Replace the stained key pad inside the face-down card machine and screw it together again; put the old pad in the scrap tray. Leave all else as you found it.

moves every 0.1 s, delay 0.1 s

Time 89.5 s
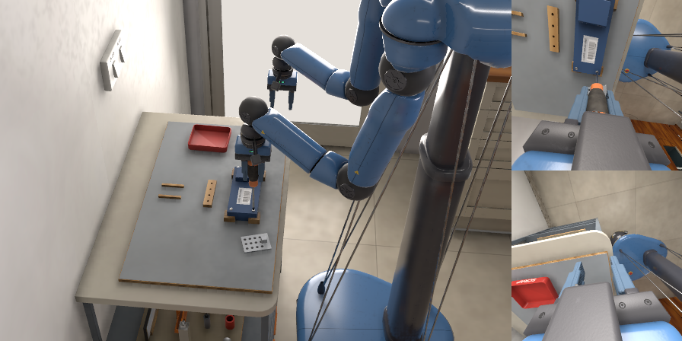C542 R522843715500600500599500490050e576783657 L498821603500600500598500522033e561781559

L501502500501443500500
L500502500500443500500
L500502500500443500500
L500502500500442500500
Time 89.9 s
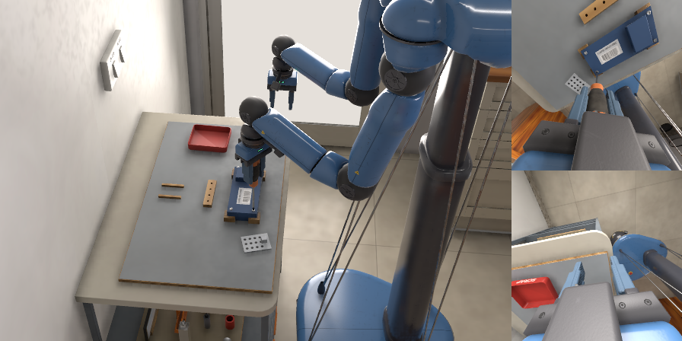C542 R522843715500600500599500490050e576783657 L499821603500600500555500583033e561781558

L501502500500442501500
L501502500500442501500
L500502500500443500500
L499502500500443500500
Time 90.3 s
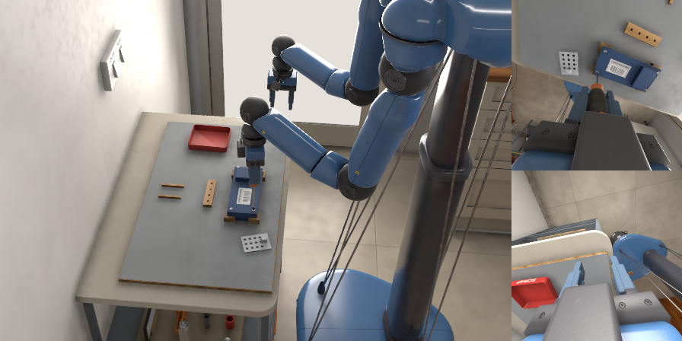C542 R522843715500600500599500490050e576783657 L499821604500600500461500592033e561781558

L500502500500442500500
L500502500500442500500
L500502500500443500500
L500502500500442500500
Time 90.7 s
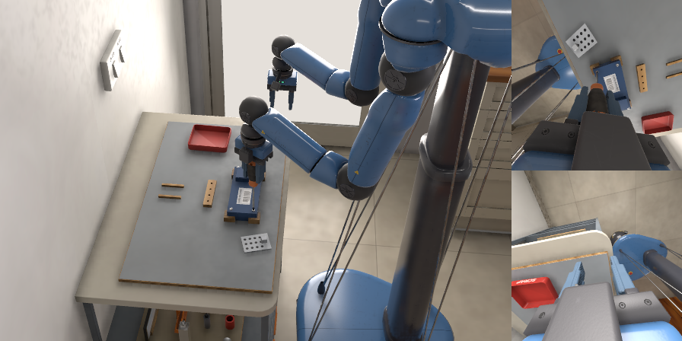C542 R522843715500600500599500490050e576783657 L498821604500600500408500540033e561781559

L500502500500442500500
L500502500500442500500
L500502500500443500500
L500501500500447500500
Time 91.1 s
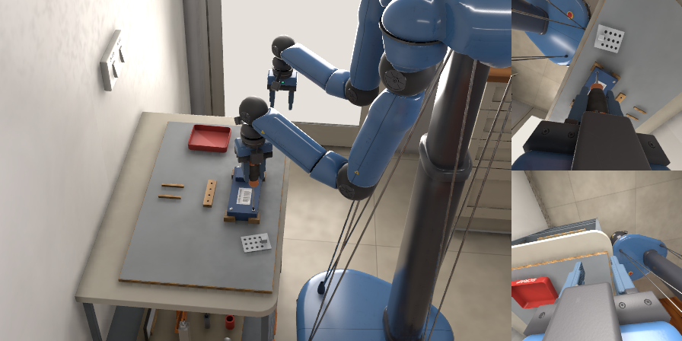C542 R522843715500600500599500490050e576783657 L498821604500600500416500446033e561781559

L500498500500466500500
L500495500500492500500
L500495500500522500500
L501497500500545500500
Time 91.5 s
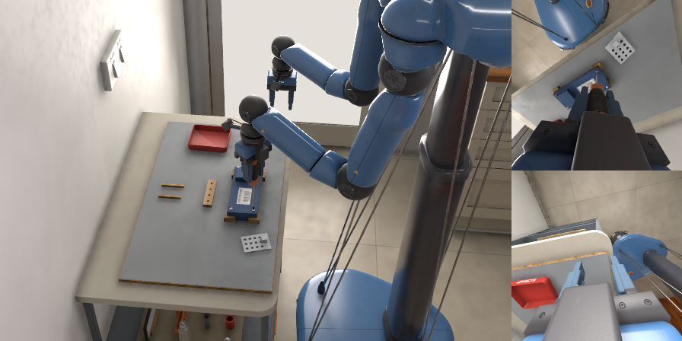C542 R522843715500600500599500490050e576783657 L498820604500600500413500451033e561781559

L501499500500555500500
L501500500500556500500
L501500500500556500500
L501499500500557500500
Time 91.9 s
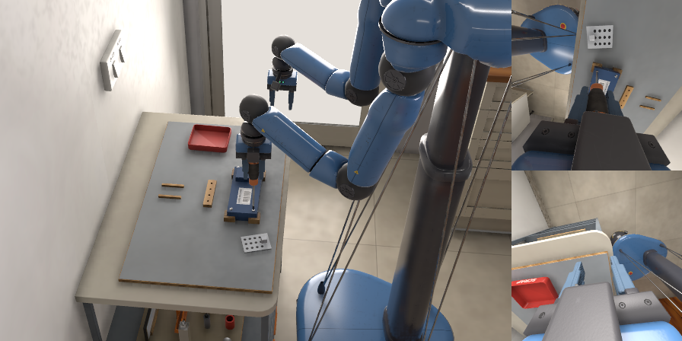C542 R522843715500600500599500490050e576783657 L499820604500600500406500535033e561781559

L500499499500557500500
L500500499500556500500
L501500499500556500500
L501500499500557500500
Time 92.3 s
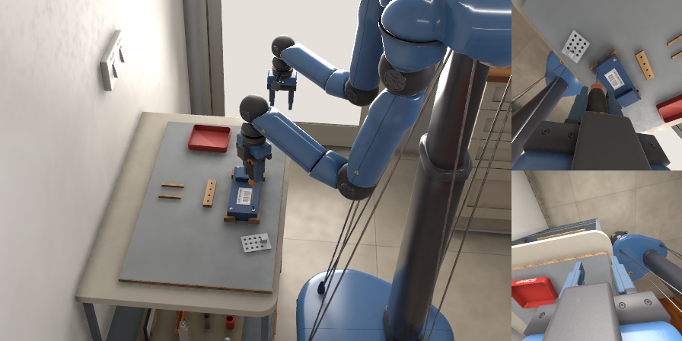C542 R522843715500600500599500490050e576783657 L499820604500600500456500590033e562781558

L500499499500557500500
L500499499499556500500
L500500500499556500500
L500500500500557500500
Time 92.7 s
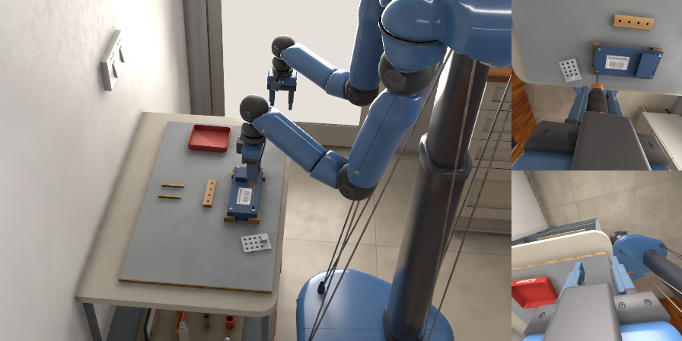C542 R522843715500600500599500490050e576783657 L499820603500600500550500587033e561781558

L499499500500557500500
L499499499500556500500
L500500500500556500500
L500500500500556500500
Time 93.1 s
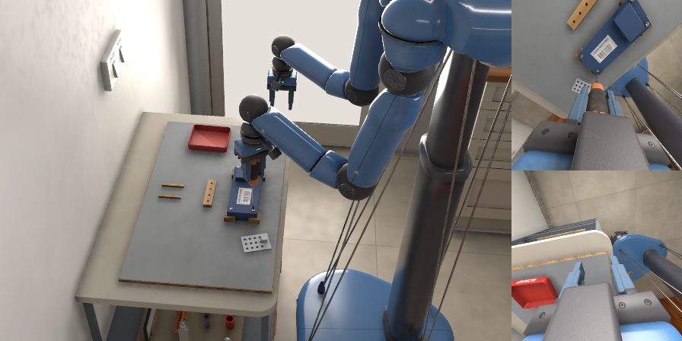C542 R522843715500600500599500490050e576783657 L498820603500600500596500529033e561781558

L499499500500557500500
L499499500500557500500
L500500500500557500500
L500500501500553500500
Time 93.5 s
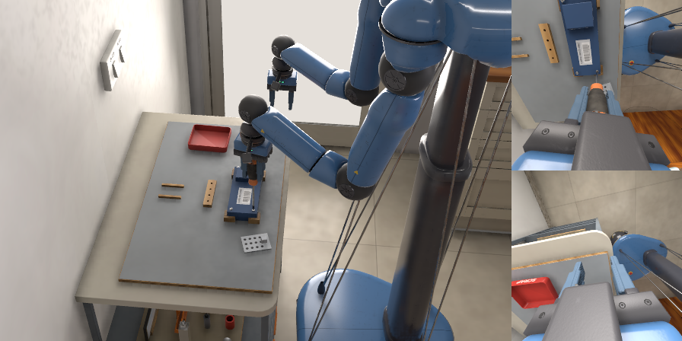C542 R522843715500600500599500490050e576783657 L498820603500600500578500437033e561781559

L500503500500532500500
L500506500
L500505500500502500500
hold
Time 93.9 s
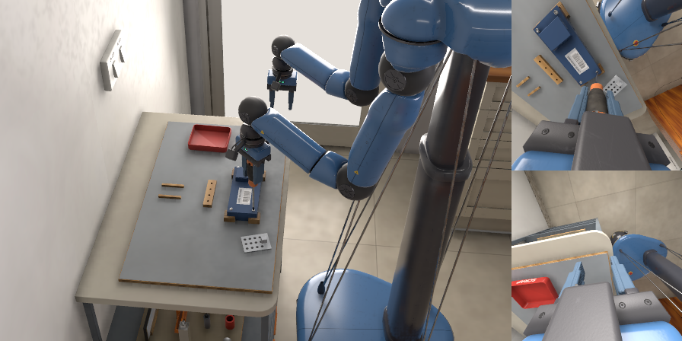C542 R522843715500600500599500490050e576783657 L498821604500600500564500423033e561781559

hold
hold
L500502499500475500500
L501502499500451500500
L501502499500443500500
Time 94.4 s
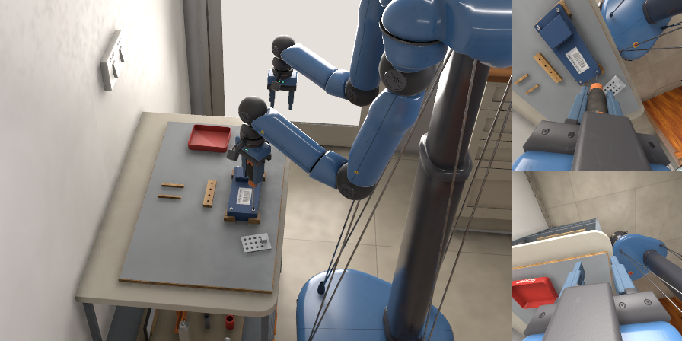C542 R522843715500600500599500490050e576783657 L498821603500600500581500442033e561781559

L501502499500442500500
L501502500500442500500
L501502500500443500500
L501502500500443500500
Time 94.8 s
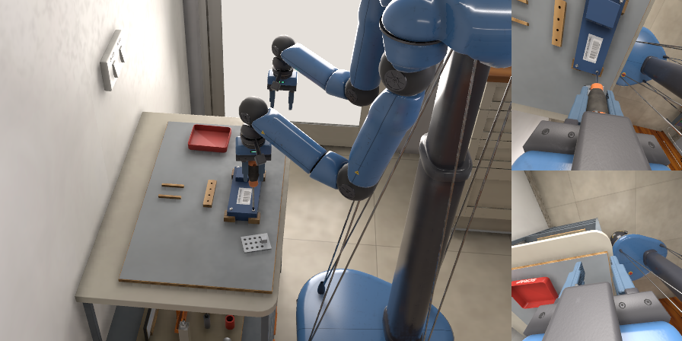C542 R522843715500600500599500490050e576783657 L498821603500600500597500524033e561781558

L501502500500442500500
L501502500500442500500
L501502500500442500500
L500502500500442500500
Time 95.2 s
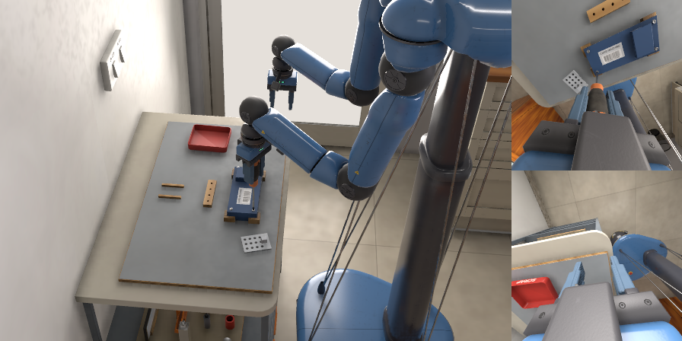C542 R522843715500600500599500490050e576783657 L499821604500600500544500590033e561781558

L500502500500442500500
L500502500500443501500
L500502500500443501500
L500502500500442500500
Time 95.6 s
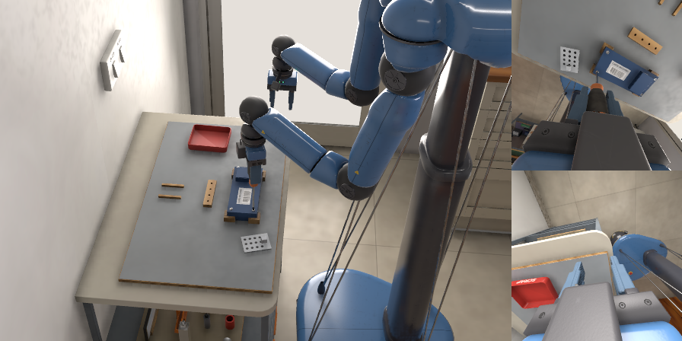C542 R522843715500600500599500490050e576783657 L499821604500600500451500587033e562781558

L500502500500442500500
L500502500500442500500
L500502500500442500500
L499502500500443500500
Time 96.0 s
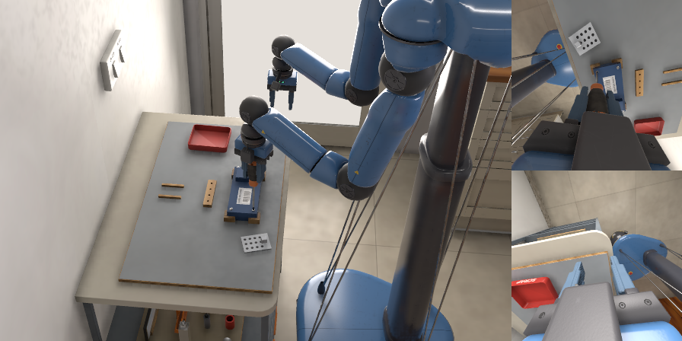C542 R522843715500600500599500490050e576783657 L498821604500600500404500528033e561781559

L499502500500443500500
L500502500500442500500
L500501500500446500500
L500498500500466500500
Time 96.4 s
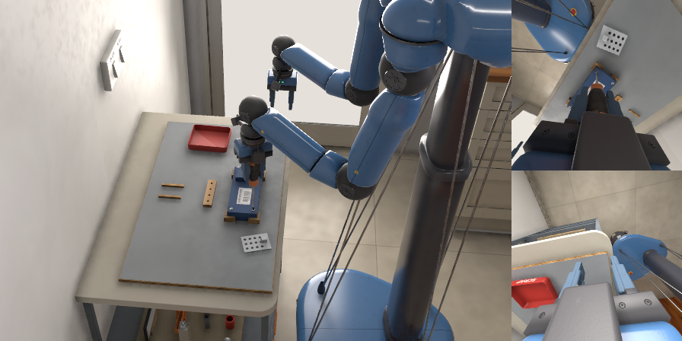C542 R522843715500600500599500490050e576783657 L498821604500600500416500446033e561781559

L500495500500492500500
L501495500500522500500
L501497500500545500500
L501499500500554500500
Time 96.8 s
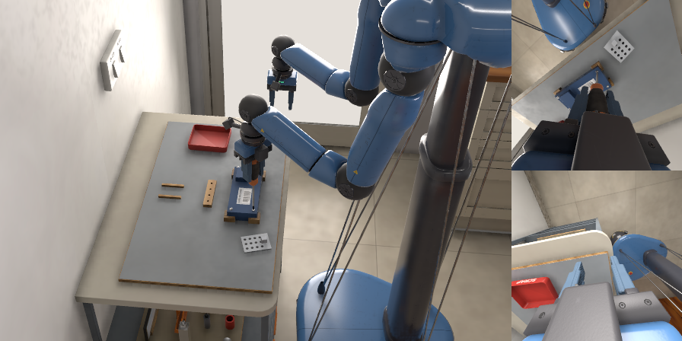C542 R522843715500600500599500490050e576783657 L498819604500600500408500461033e561781559

L501500500500556500500
L501500500500556500500
L500499499500557500500
L500499499500557500500
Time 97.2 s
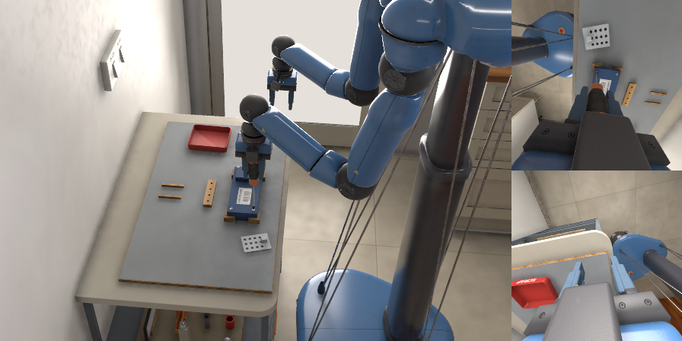C542 R522843715500600500599500490050e576783657 L498819604500600500410500545033e561781559

L501500499500556500500
L501500500500556500500
L500500500500557500500
L500500499500557500500
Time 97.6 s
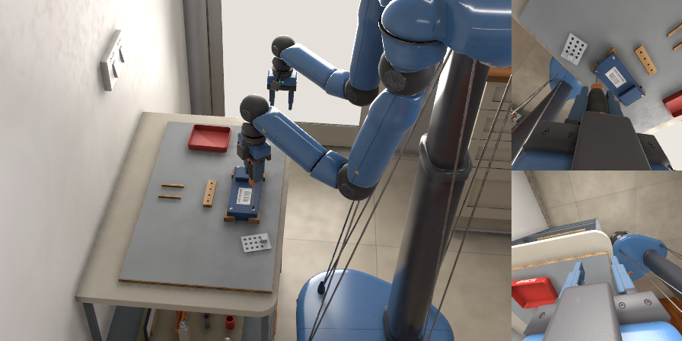C542 R522843715500600500599500490050e576783657 L499819604500600500476500597033e561781558

L500499499500556500500
L500499499499556500500
L500500499499557500500
L500500499500557500500
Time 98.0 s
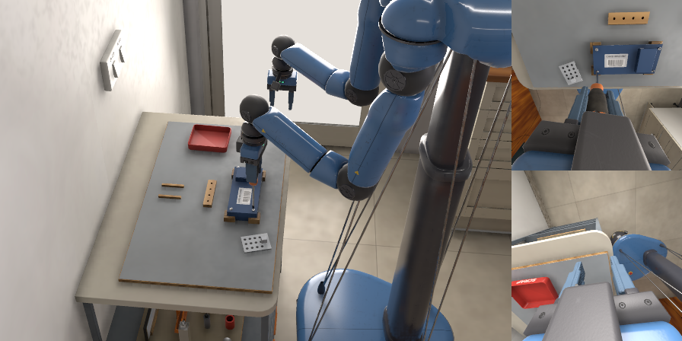C542 R522843715500600500599500490050e576783657 L499819603500600500550500587033e561781558

L499499500500556500500
L499499500500556500500
L499500500500557500500
L500500500500557500500
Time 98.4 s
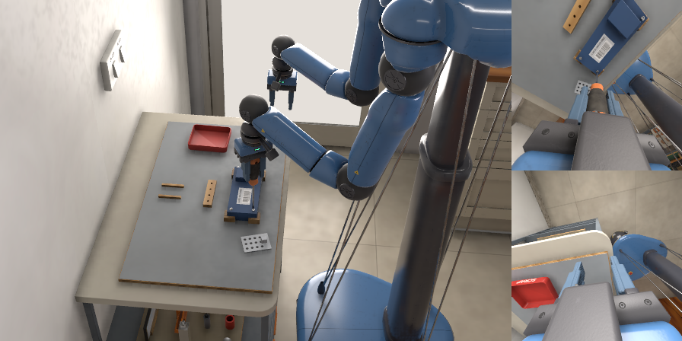C542 R522843715500600500599500490050e576783657 L498819603500600500600500507033e561781558

L500499500500557500500
L500499500500556500500
L499500501500553500500
L500503501500533500500
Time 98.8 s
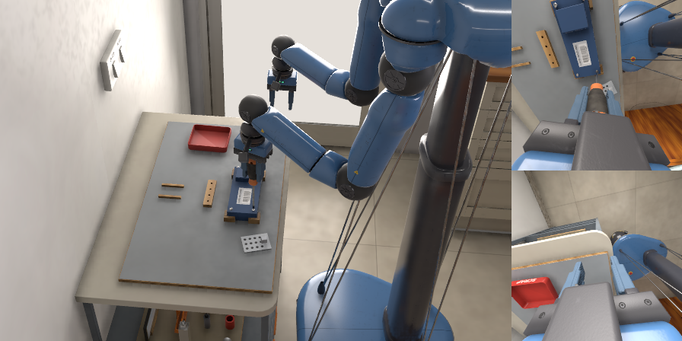C542 R522843715500600500599500490050e576783657 L498820603500600500571500430033e561781559

L500506500
L500505499
L500502500500500500500
hold
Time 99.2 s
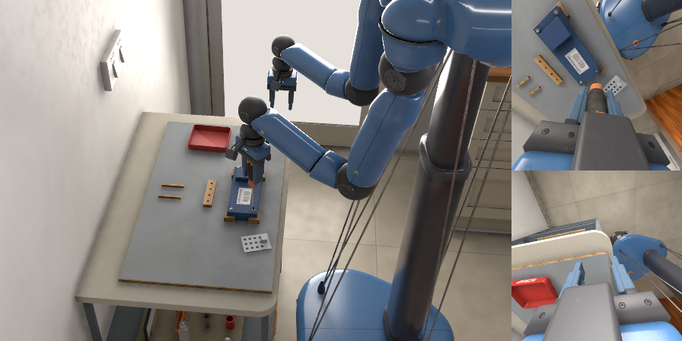C542 R522843715500600500599500490050e576783657 L498821604500600500564500424033e561781559

hold
L500502499501476500500
L501502499501452500500
L501502499500443500500
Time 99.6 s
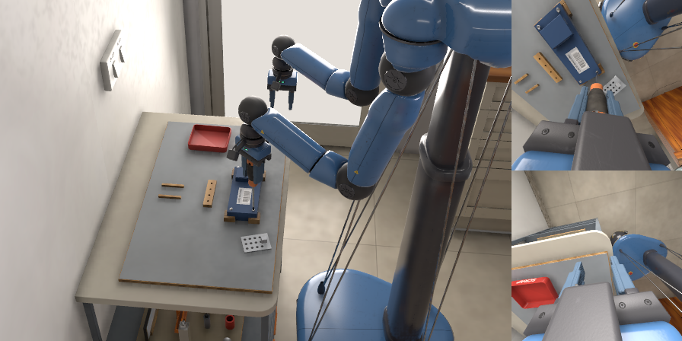C542 R522843715500600500599500490050e576783657 L498821603500600500581500441033e561781558

L501502500500442500500
L501502500500442500500
L501502500500442500500
L501502500500443500500
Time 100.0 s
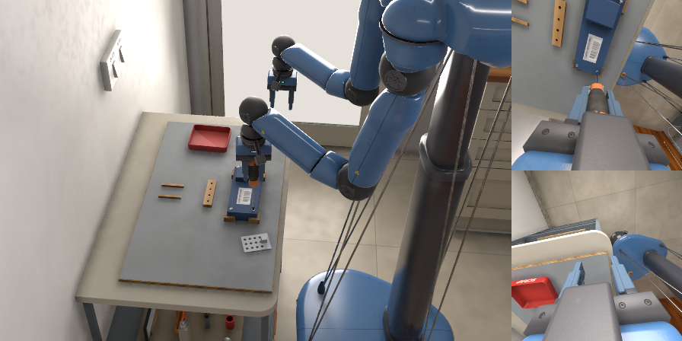C542 R522843715500600500599500490050e576783657 L498821603500600500597500524033e561781558

L501502500500443500500
L500502500500442500500
L500502500500442500500
L501502500500442500500
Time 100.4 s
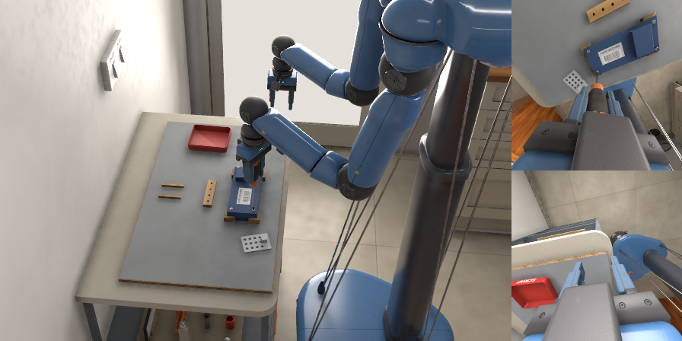C542 R522843715500600500599500490050e576783657 L499821604500600500534500594033e561781559

L501502500500442501500
L500502500500443500500
L500502500500443500500
L500502500500442500500
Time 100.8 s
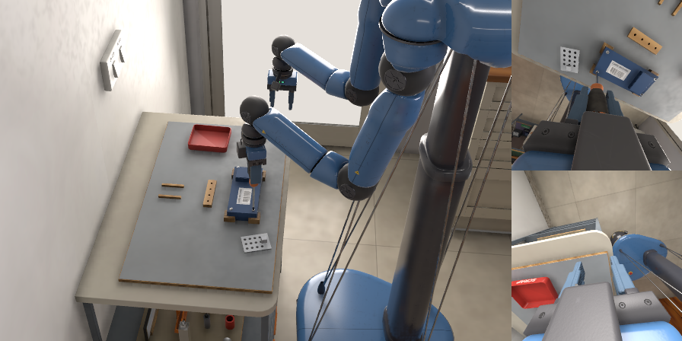C542 R522843715500600500599500490050e576783657 L499821604500600500460500592033e561781559

L500502500500442500500
L500502500500442500500
L500502500500442500500
L500502500500442500500
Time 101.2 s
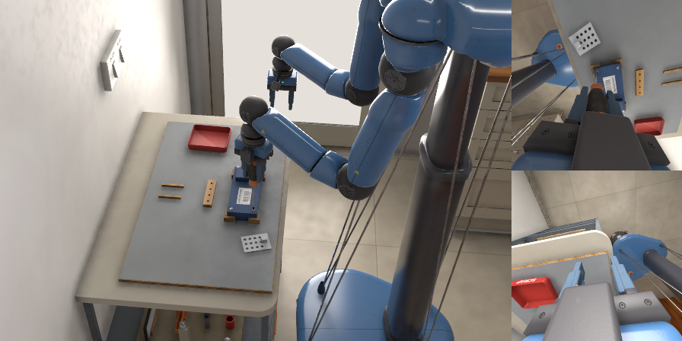C542 R522843715500600500599500490050e576783657 L498821604500600500404500529033e561781559

L500502500500443500500
L499502500500443500500
L499501500500446500500
L500498500500466500500
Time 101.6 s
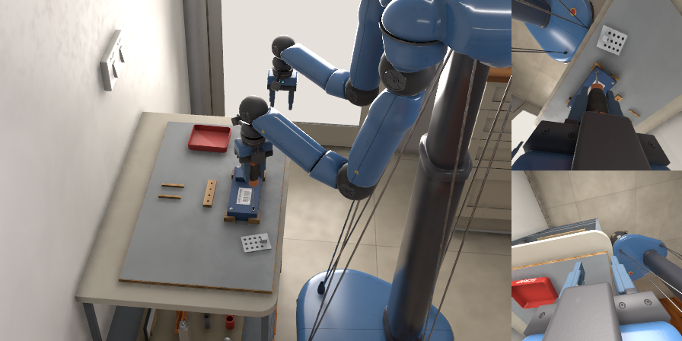C542 R522843715500600500599500490050e576783657 L498821604500600500421500438033e561781559

L500495500500492500500
L501495500500522500500
L501497500500545500500
L501499500500554500500
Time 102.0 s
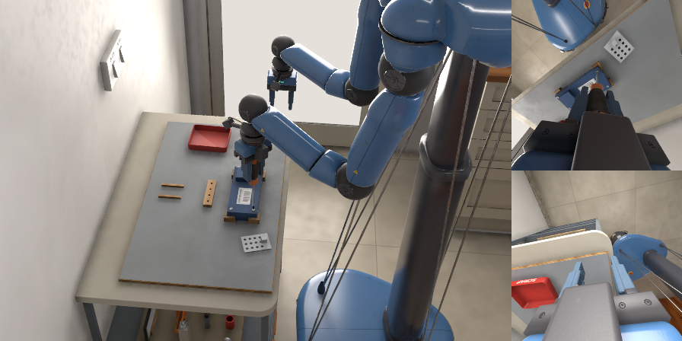C542 R522843715500600500599500490050e576783657 L498819604500600500408500461033e561781559

L501500500500556500500
L501500499500557500500
L500499499500556500500
L500499500500556500500
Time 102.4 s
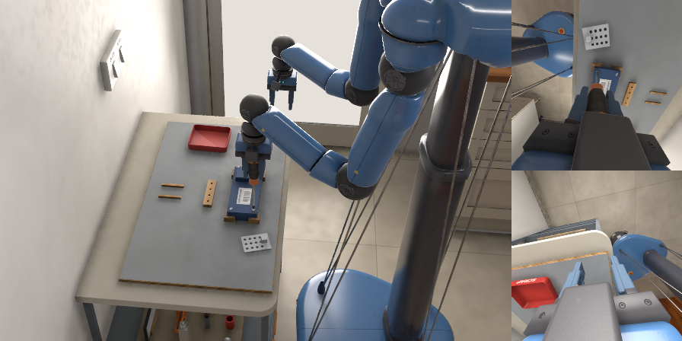C542 R522843715500600500599500490050e576783657 L499819604500600500406500535033e561781559

L501500500500557500500
L501500499500557500500
L500500499500556500500
L500500499500556500500
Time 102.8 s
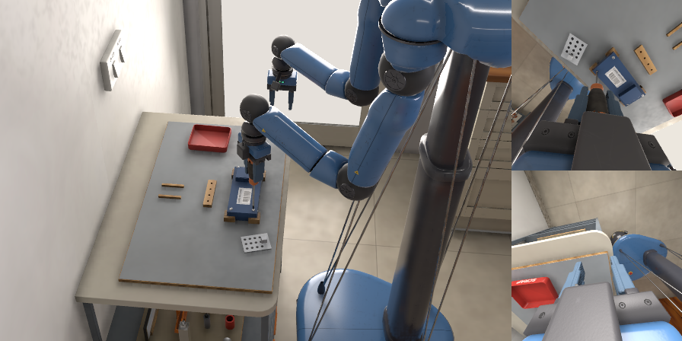C542 R522843715500600500599500490050e576783657 L499819604500600500466500594033e561781558

L500499499500556500500
L500499499499557500500
L500500499499557500500
L500500500500556500500
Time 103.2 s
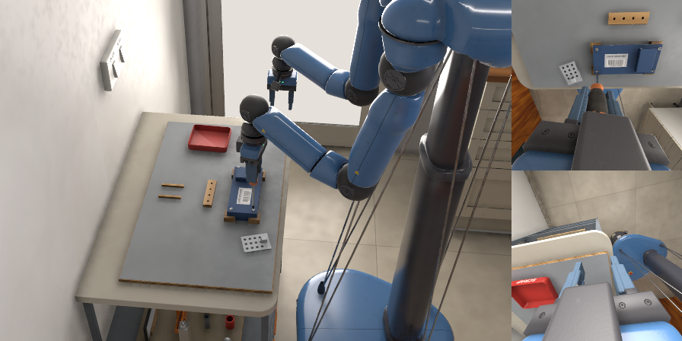C542 R522843715500600500599500490050e576783657 L499819603500600500550500587033e561781558

L499499500500557500500
L499499500500557500500
L499500500500556500500
L500500500500556500500
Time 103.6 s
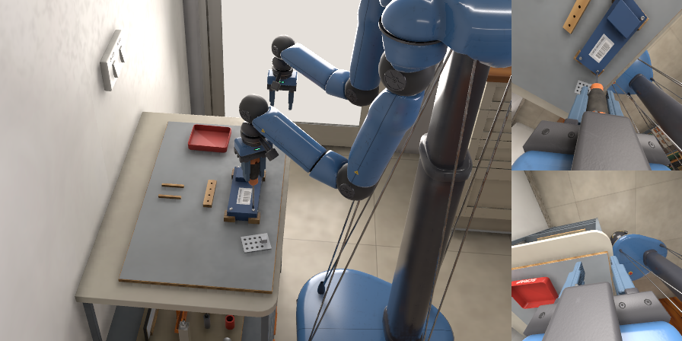C542 R522843715500600500599500490050e576783657 L498819603500600500598500518033e561781559

L500499500500557500500
L500499500500557500500
L499500500500553500500
L500504500500532500500
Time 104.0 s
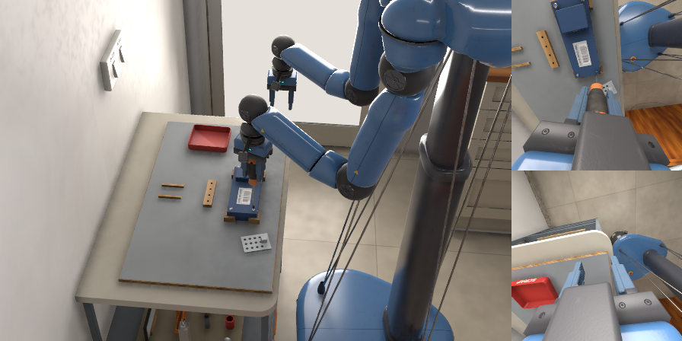C542 R522843715500600500599500490050e576783657 L498819603500600500578500437033e561781559

L500506500500511500500
L500504500
hold
hold
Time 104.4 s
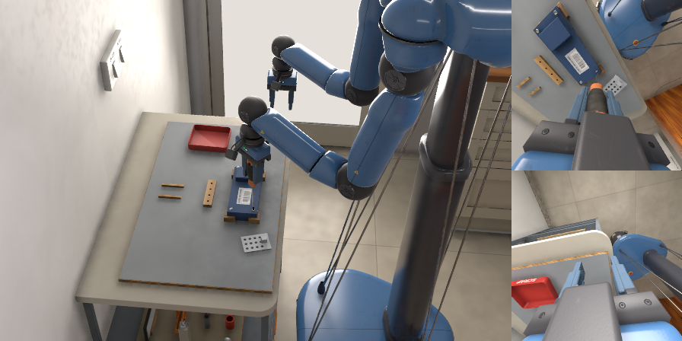C542 R522843715500600500599500490050e576783657 L498821603500600500564500423033e561781559

L500502500500475500500
L501502499500451500500
L501502499500444500500
L501502499500443500500
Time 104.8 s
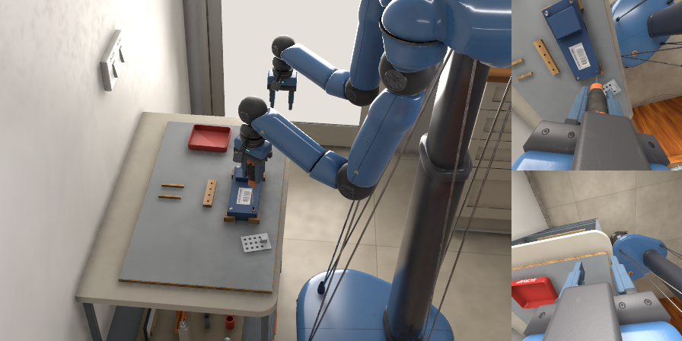C542 R522843715500600500599500490050e576783657 L498821603500600500595500470033e561781558

L501502500500442500500
L501502500500442500500
L501502500500443500500
L501502500500442500500
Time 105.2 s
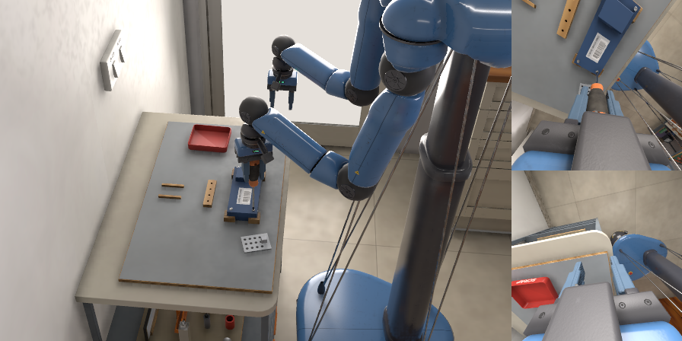C542 R522843715500600500599500490050e576783657 L498821603500600500590500544033e561781558

L500502500500442500500
L500502500500442500500
L500502500500442500500
L501502500500442501500
